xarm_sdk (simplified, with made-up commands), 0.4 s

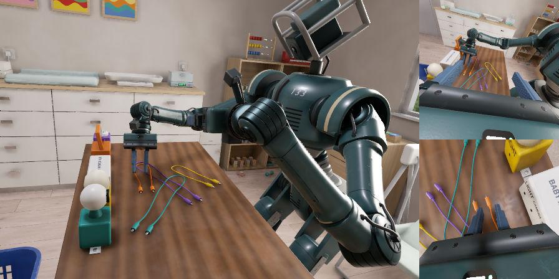R 554 -128 66, 6 53 -84, 99 -13 -1, 26. L 413 156 315, 2 -96 -27, -100 -1 -1, 110. Base. Camera 641 738 476, -33 -89 -32, -94 32 9
right.set_servo_cartesian([553.8, -128.4, 66.2, -179.7, -32.4, 82.5])
right.set_gripper_position(200)
left.set_servo_cartesian([412.8, 156.5, 315.3, -177.0, -74.5, -92.1])
left.set_gripper_position(850)
base.move(0.0, 0.0, 0.0)

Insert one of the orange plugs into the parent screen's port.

right.set_servo_cartesian([554.7, -104.0, 26.6, -179.6, -32.4, 89.7])
left.set_servo_cartesian([413.0, 156.6, 315.2, -177.0, -74.6, -92.1])
base.move(-0.2, -0.2, 0.0)
